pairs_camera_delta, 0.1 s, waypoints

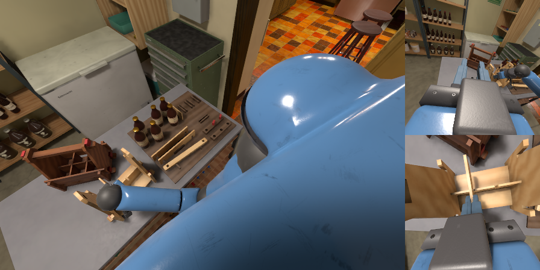R -376 241 712, -41 22 88, 57 -69 44, 5. L -452 396 262, -53 -64 56, 84 -48 25, 26. Base. Camera 878, 0 -54 -84

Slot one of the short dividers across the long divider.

R: position x=+0 y=+11 z=+17 rotation rx=+0.0 ry=-0.1 rz=+0.1 grip=-4 | L: position x=+1 y=+0 z=+0 rotation rx=-0.3 ry=+0.2 rz=+0.1 | base forward=+0 left=+1 turn_left=+0.0
